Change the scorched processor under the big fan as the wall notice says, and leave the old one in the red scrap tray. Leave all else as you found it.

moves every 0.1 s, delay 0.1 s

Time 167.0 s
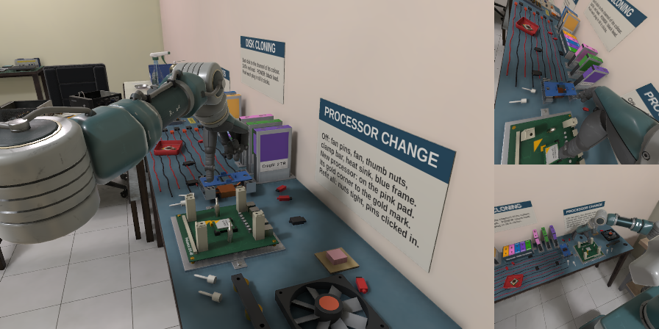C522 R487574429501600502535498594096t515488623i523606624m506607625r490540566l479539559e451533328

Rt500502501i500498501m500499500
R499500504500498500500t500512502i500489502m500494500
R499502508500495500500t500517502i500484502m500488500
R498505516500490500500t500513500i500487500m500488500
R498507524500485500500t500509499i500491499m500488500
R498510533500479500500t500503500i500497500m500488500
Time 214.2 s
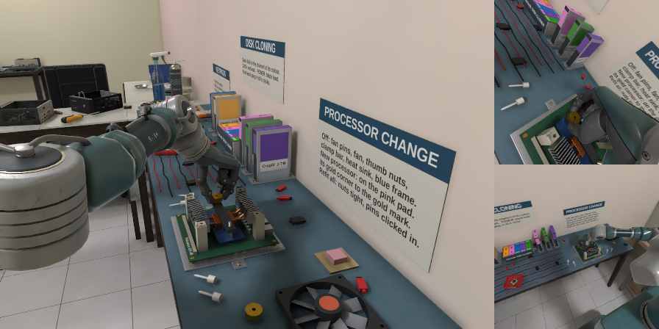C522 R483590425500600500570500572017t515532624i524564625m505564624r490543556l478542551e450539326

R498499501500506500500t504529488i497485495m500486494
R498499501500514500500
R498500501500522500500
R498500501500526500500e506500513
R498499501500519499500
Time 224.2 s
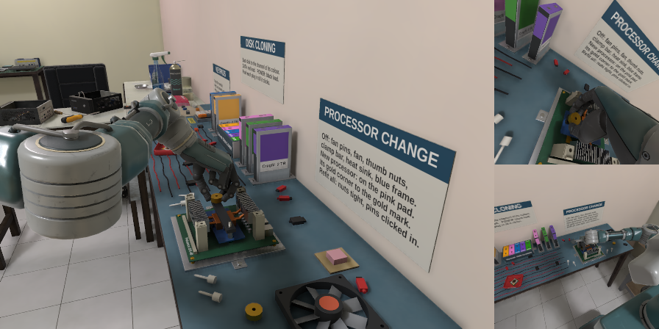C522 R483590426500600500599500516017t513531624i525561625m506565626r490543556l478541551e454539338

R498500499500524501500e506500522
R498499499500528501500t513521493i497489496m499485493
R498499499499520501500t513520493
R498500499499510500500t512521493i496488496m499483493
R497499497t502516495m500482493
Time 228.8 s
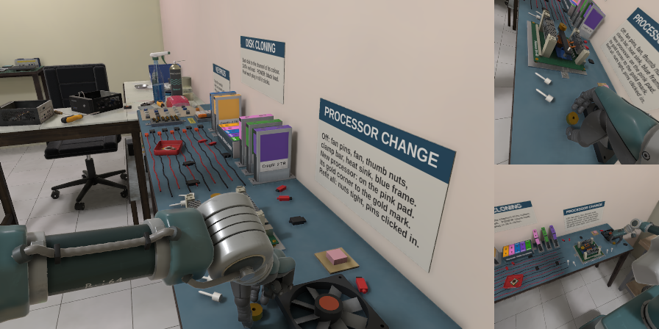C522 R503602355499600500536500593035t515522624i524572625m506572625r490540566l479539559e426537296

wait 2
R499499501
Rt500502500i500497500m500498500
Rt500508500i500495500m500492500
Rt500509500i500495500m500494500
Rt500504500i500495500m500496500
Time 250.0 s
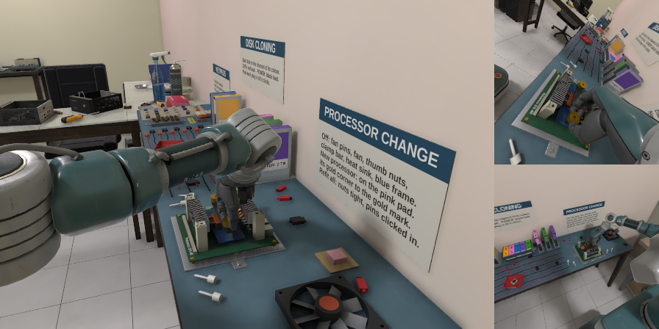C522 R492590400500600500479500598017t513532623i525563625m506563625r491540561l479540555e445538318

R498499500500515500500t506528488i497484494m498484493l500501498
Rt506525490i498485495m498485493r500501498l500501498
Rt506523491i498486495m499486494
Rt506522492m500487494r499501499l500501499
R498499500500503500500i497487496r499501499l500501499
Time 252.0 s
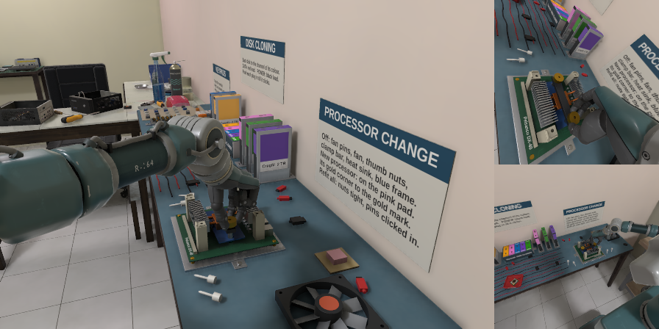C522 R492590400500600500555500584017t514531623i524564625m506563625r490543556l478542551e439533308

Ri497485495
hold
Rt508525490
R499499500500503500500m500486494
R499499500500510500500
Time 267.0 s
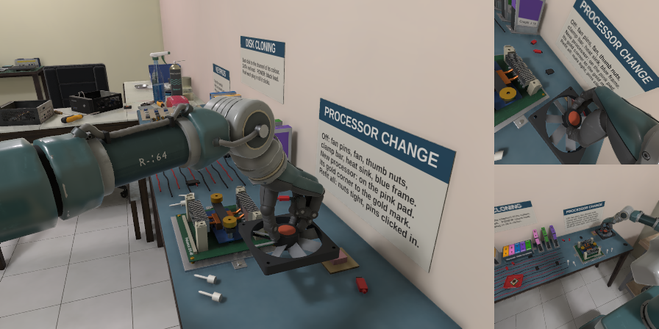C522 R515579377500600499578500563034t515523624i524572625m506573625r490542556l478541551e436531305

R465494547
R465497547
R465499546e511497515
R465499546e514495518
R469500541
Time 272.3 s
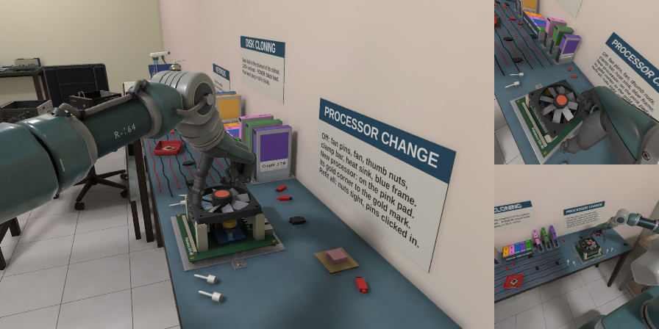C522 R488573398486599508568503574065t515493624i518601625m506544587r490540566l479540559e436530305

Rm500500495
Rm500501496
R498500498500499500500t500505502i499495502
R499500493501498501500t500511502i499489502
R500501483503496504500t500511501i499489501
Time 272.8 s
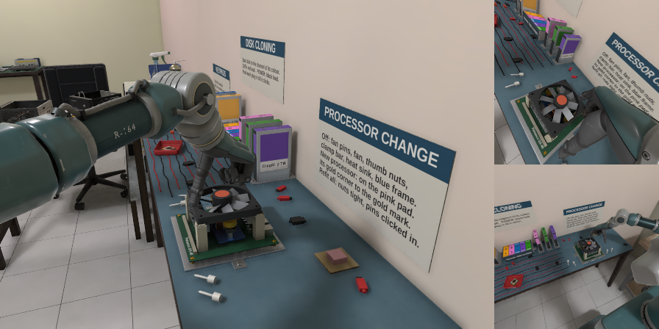C522 R488574398486599508567503574071t515489623i516605624m506544574r490540566l479540559e436530305

R500502473504494506500t500512500i500488500
R500505462506491508500t500509500i500489500
R500511454508488510500t500511500i500488500
R501521453509486512500t500512500i500488500e490505491
R502532458509486512500t500510500i500489500
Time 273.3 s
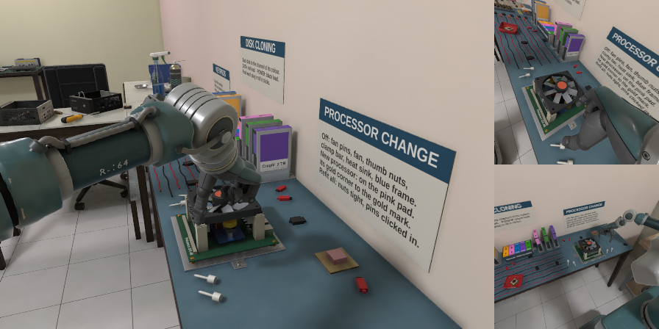C522 R488576382473595514557504582043t515507625i515585626m506544574r490540566l479540559e429532298

R502537467508487511500t500509500i500488500
R500535474507489510500t500509500i500489500
R500527481505492507500t500509500i500494500
R499517488504494504500t500500499i500497499
R499509494502496502500t500507498i501490498m500500499r500500499l500500499
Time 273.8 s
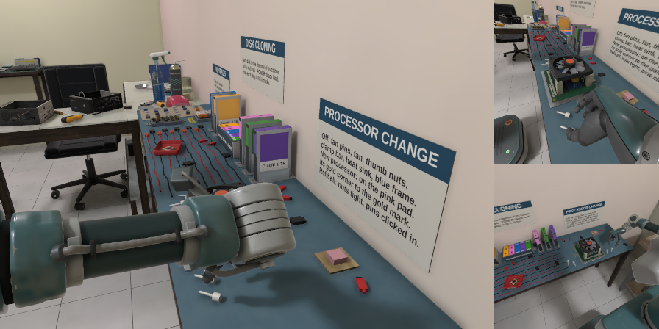C522 R489592366453586519539501592019t515522625i515568626m506544574r490540566l479540559e431538300

Rt500504500i500499500m500500501r500500501l500499500
R499500500t500506499i500496499m500500499r500500499
Rt500499501i499504501m500500501r500500501l500500501
Rt500500501
R499501501500501500500
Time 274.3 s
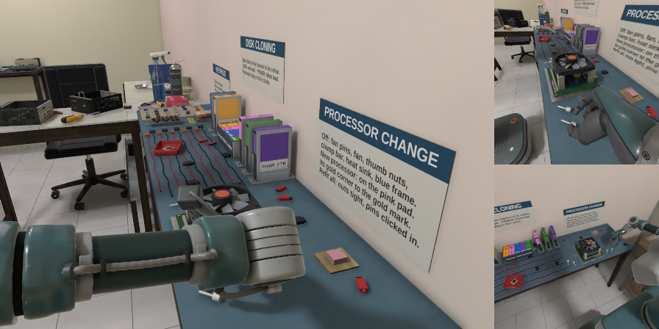C522 R489595364451585519535500593012t515527624i515565625m506544574r490540566l478539560e432539301

R499504501t500501500
R499508501499502500500
R500512501499503500500
R500514501
R499513501
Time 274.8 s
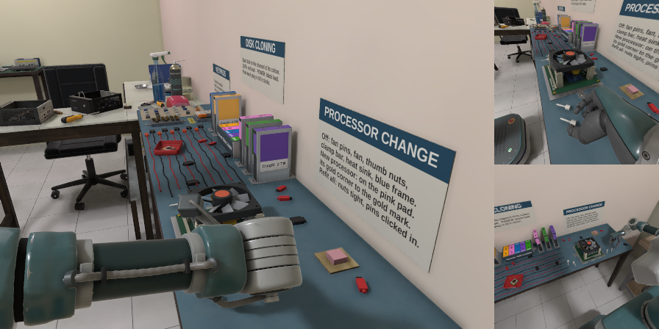C522 R489599364451585520539500592013t515527624i515566626m506544575r490540567l478539560e432540301

R499510501
R498508501
R499505501
hold
hold
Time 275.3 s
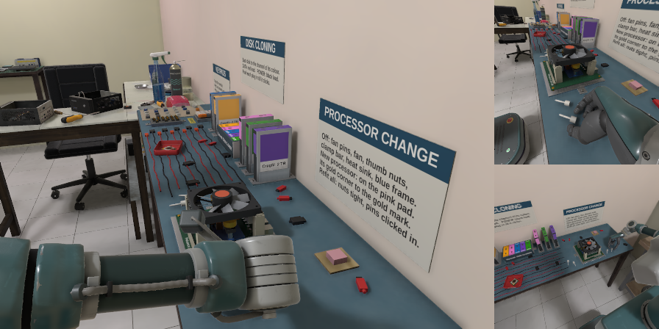C522 R489603364451585520539500592013t516527624i515566625m506544575r490540567l478539560e433542302

hold
Rt499505500i500495500
hold
Rt500505500i501494500
Rt500505500i501494500
Rt499505500
Rt499505500i500497500
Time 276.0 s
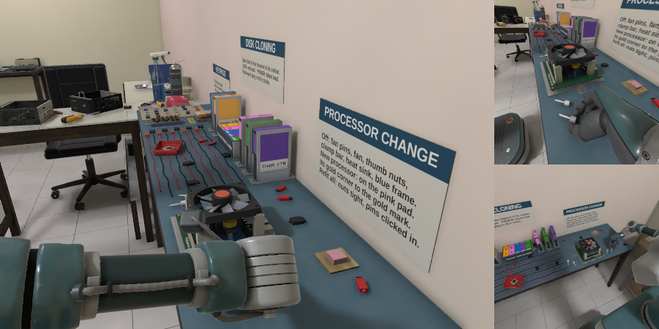C522 R489603364451585520539500592005t516532625i516560626m506544575r490540567l478539560e433542302

Rt499505498i500495498m500500499r500500499l501500499
Rt500509497i501490497m500500497r500500497l501500498
R498498501t500509496i502490496l501500497
R498493501t500507498i501494498m500500497r500500497
R499486500t500505498i501495498m500500497r500500497l500500497
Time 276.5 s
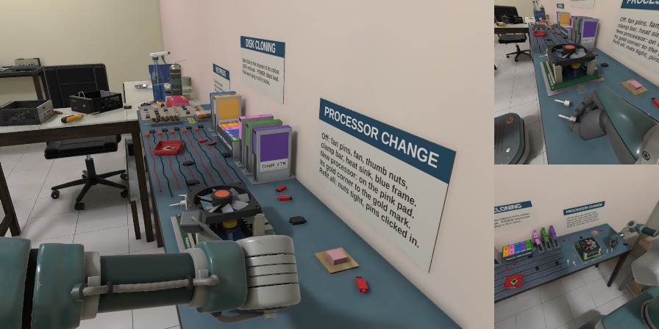C522 R489603364451585520539500592001t516534624i516557625m506544572r490540564l479539558e433542302

R499478500m500500497r500500497
R499469504499500496500m500500497r500500497l500500498
R500462510496500489500m500500497r500501498l500501498e493482491
R502461517492500482500e492482491
R502466523490500476500e492487492
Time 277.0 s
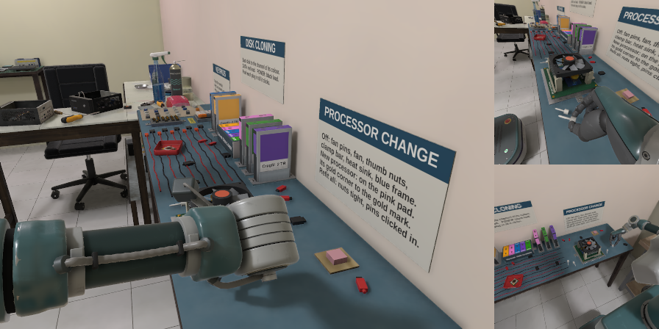C522 R490591366457588518539500592002t515534624i516557625m506544568r490540560l479540554e431537299

R503471525489499473500t501506499m500500499r500501499e494489494
R503473526488499472500
R503475526488500472500
R503477527488500471500
R504480527488499471500
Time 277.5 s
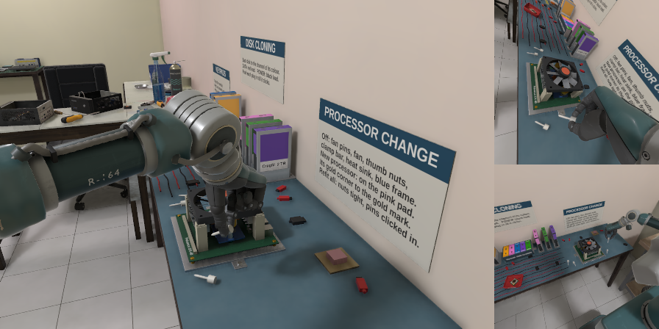C522 R493577377501600499538500593002t516534624i516557625m506544566r490541559l479540553e428531297

R505485529488499471500
R506491531488499472500
R507497533488499472500t501507498
R508501534488500471500t501506499m500500499
R508503534488500471500t501506498
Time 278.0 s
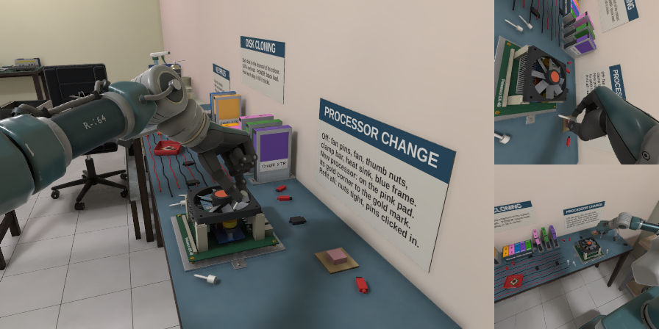C522 R498570392549585480536501593002t516534624i516557625m506544566r490542559l479540553e435530303

R507503531489500474500t501508498i501493498r500501499l500501499
R506505525491499479500t501509497i501492497m500500498r500501498
R504507517494499485500t501507498i501493498l500501498
R501510508497500492500t501505499i501495499m500500499l500500499
R499508502m500500501l501500500e501503501
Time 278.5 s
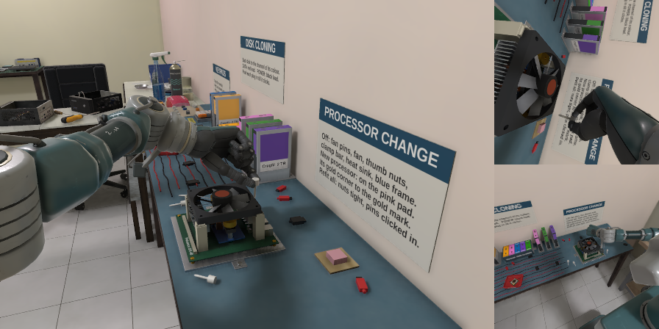C522 R503572405578555470536501593001t516535624i516557625m506544564r490542557l478541552e445536316

R499504500r500500501l501499501e500499500
hold
hold
hold
R499501501501500498500
R499504501502500496500
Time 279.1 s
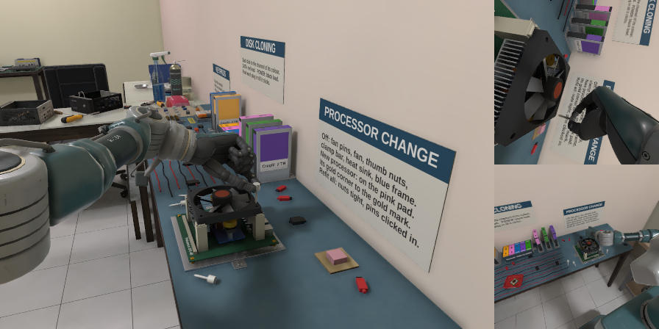C522 R503574406579553469536501593002t516534625i516557626m506544565r490542558l479541553e445537317

R498506500502500497500
R498506500
R499505500
R499506501
hold
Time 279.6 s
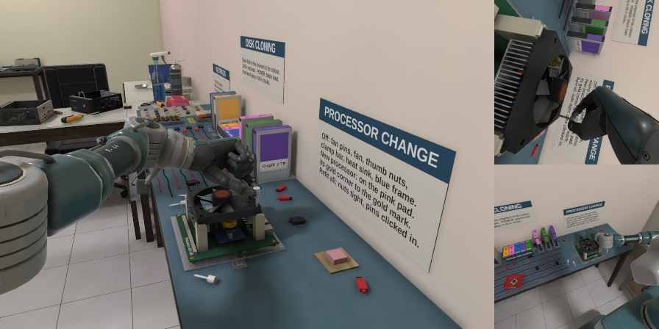C522 R503577406581551470536497593002t516534625i516557626m506544565r490542558l479541553e445539317

hold
hold
Rt501504499i500496499
Rt500501500i500499500
Rt500499500i500501500
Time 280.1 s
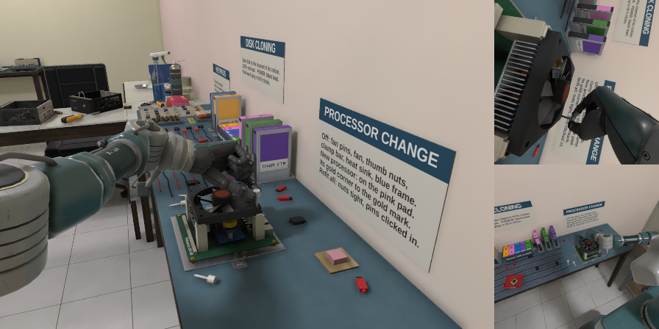C522 R503578406581551470536498593002t516534625i516558626m506544565r490542558l479541553e445540317

Rt500499500i500501500
Rt500498500i500502500
Rt500497500i500503500
Rt500495500i499506500m500500501r500500501l500500501
Rt499495500i499507500m500501503r500500503l500500503
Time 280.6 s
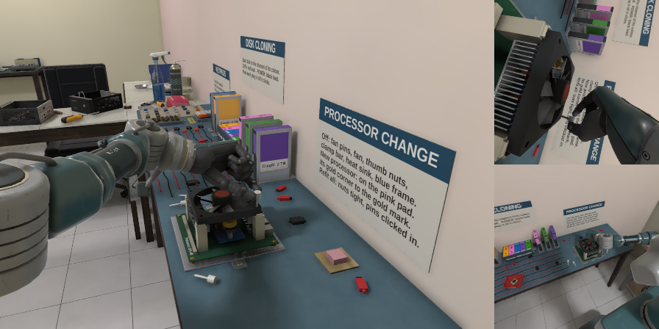C522 R503578406581551470536498593006t516531625i516561626m506544565r490542558l479541553e445540317

Rm500501504r499501504l500499503
Rm500499506r500498505l500500503
Ri500500499l500500503
Rm500499504r500498503l500500502
Rl500500502
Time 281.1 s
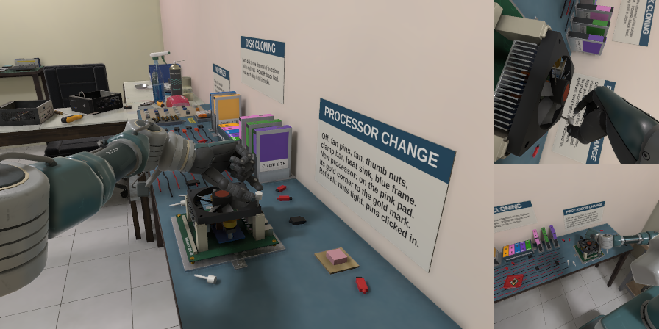C522 R503578406581551470536498593013t515527625i515566625m507544572r490540564l478540557e445540317

Rr500500502
Rr500500501l500499501
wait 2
R499498500501500503500l501500501
R500495500502500508500
R501491500504501515500
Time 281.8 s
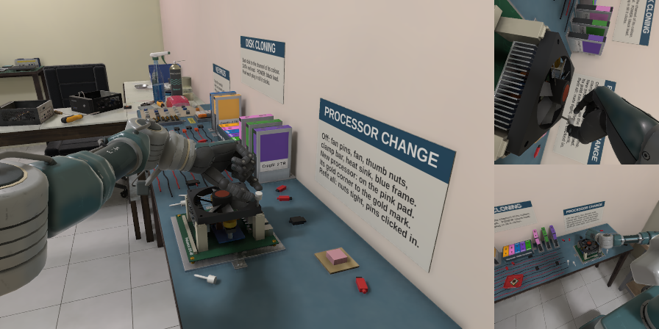C522 R503578406579554471536498593013t515527625i516566625m507544574r490540566l479539560e445539317

R501488500506501521500
R502486500508500526500
R504487500509500528500
R506491502509501529500
R507495503509501529500
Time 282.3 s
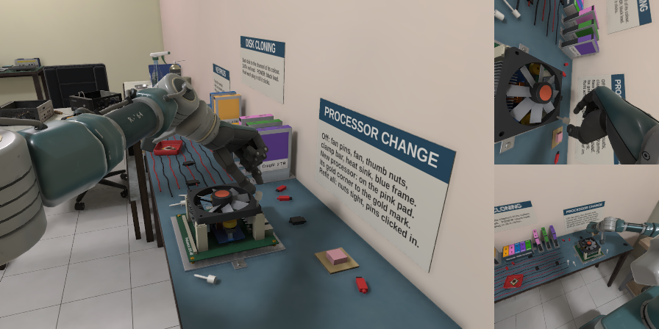C522 R504573406550584478537502593013t515527625i516566625m507544574r490540566l479539560e445532316

R508497504509500529500
R508499504509500528500
R508499504509501526500
R506501503508501522500
R503503502505500515500e506503512
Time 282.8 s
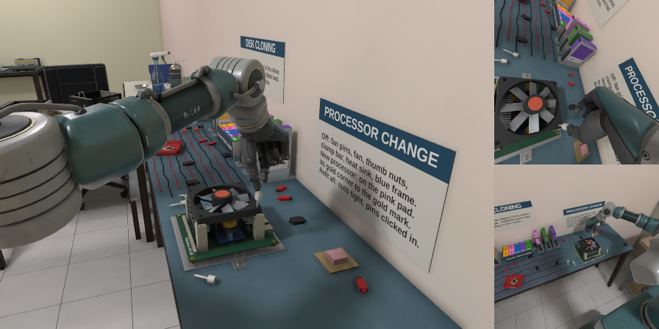C522 R507573408504600491536507593013t515527625i516566625m507544574r490540566l479539560e449531323

R500506502502500507500
R498505504
R496504506
R497505505
R498509502t500501499
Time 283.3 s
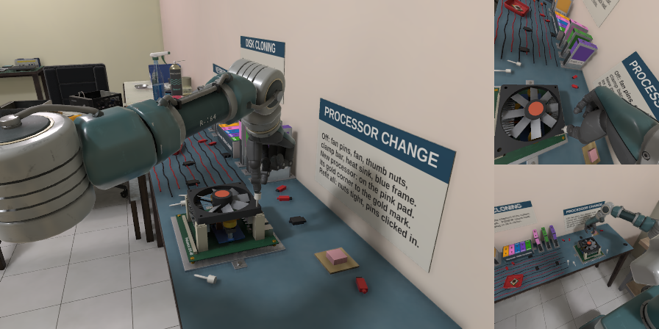C522 R507575410494600495536507593014t515526625i516566625m507544574r490540566l479539560e451532327

R499511500
R499513500
R499512500
R499514499t498500500
R499517499t498500501
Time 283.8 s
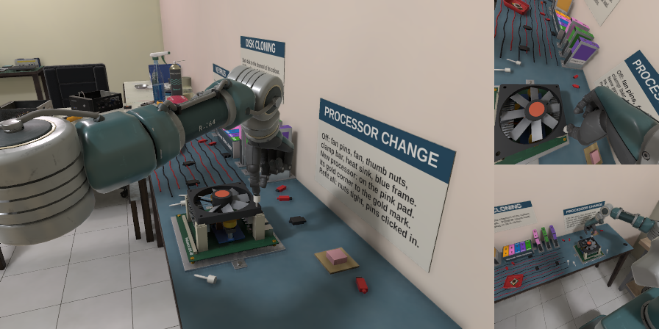C522 R507577410495600495536507593012t516528623i516566625m507544574r490540566l479539560e451533327

R499519499
Rt497500501
hold
R499510499
Rt497502500
R499509498t497503500
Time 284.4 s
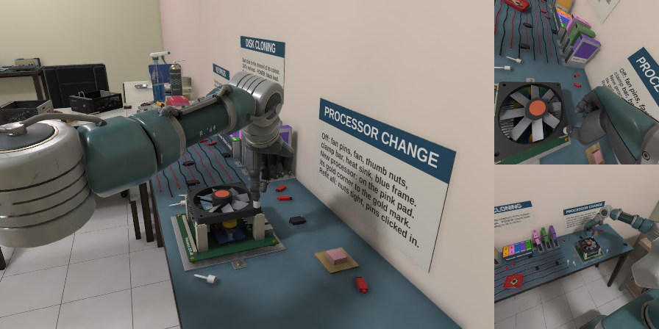C522 R507580410494600494536508593014t516526624i516566625m507544574r490540566l479539560e451534328

R499505498
R498499499t497503500
R495490504501499501500
R490483510502497502500t497502500e502492503
R480484521502495505500t501500500
R471491530503493508500t502499500
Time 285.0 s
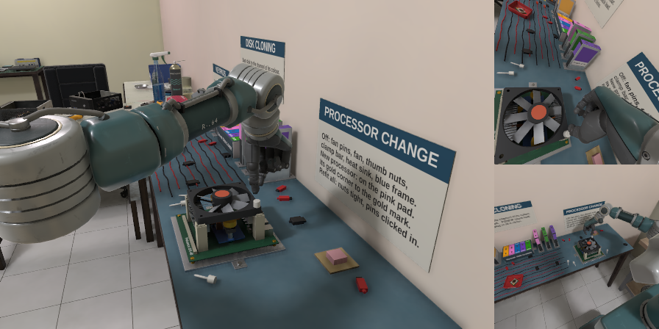C522 R505576412492600495533507594011t513529625i516566625m507544574r490540566l479539560e451533328

R465498538503492510500
R464500541503491511500t501499500
R462501542504491512500e509505526
R462502542504491512500
R463506541504491512500
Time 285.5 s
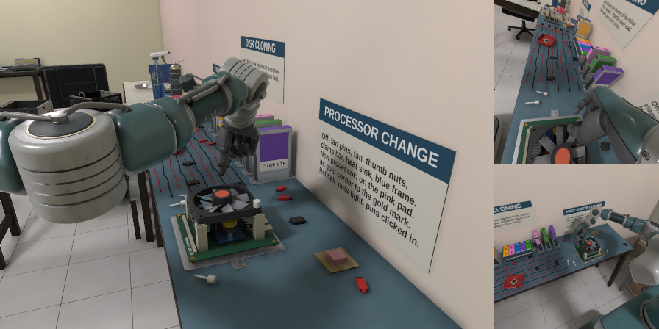C522 R486575432473596498518507598012t515528625i516566625m507544574r490540566l479539560e455534338

R465512540504490512500
R469525535504490512500
R473535530504491512500
R478538524503492510500
R483533520503494508500e498522524
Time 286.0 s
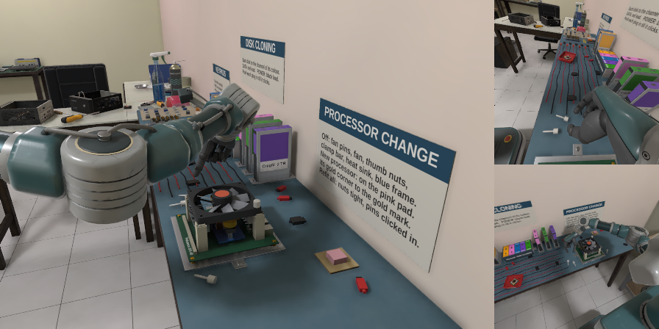C522 R470586450454589498500503600012t515528625i516566625m507544574r490540566l479539560e457544353

R488523514502496506500
R491514508501497504500
R495506504
hold
hold
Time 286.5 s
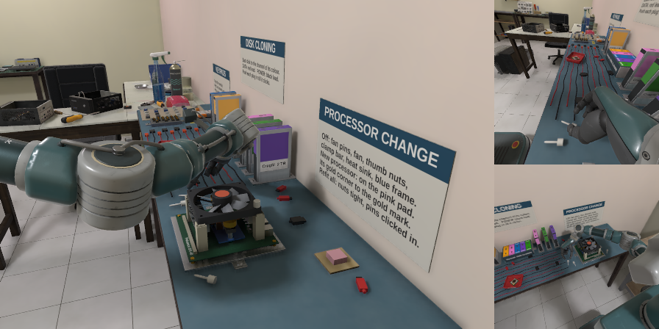C522 R465595455447585496493500600012t515528625i516566625m507544574r490540566l479539560e456551361

hold
R499502500500501500500
R500506500500502500500
R501511500500502500500
R501513500500502500500
R499514500500502500500
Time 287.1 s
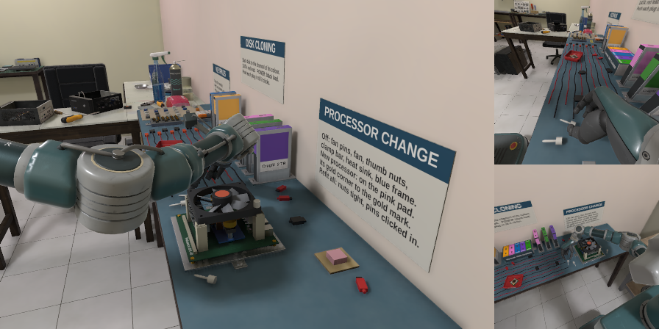C522 R466598455447585498496500600012t515528625i516566625m507544574r490540566l479539560e455553360

R499512500
R499509500
R499507500
hold
R499502501
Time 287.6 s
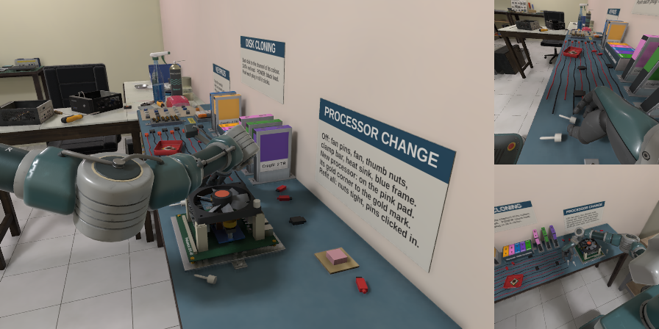C522 R466603454447585499497500600012t515528625i516566625m507544574r490540566l479539560e454556360

R499500501
hold
Rt500504500i500499500
Rt500506500i500493501
Ri501490501
Rt499505500i500495500
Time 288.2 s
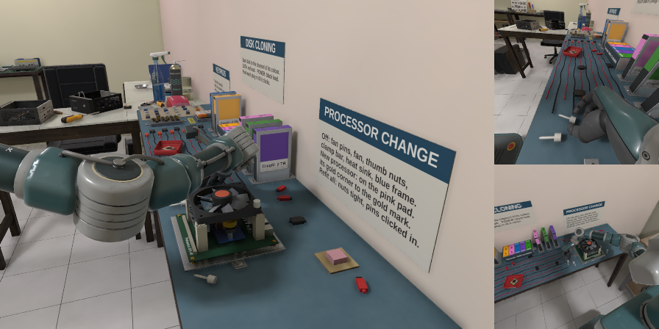C522 R466603455447585498497500600009t515530625i515565626m507544574r490540566l479539560e454556361

Rt499505500i500496499
Rt500503499i501494498l500500499
Rt501507497i502490497m500500498r500500498l500500498
Rt501511496i502487496m500500497r500500497l500500497
R498499500t501507498i501493498m500500497r500500497
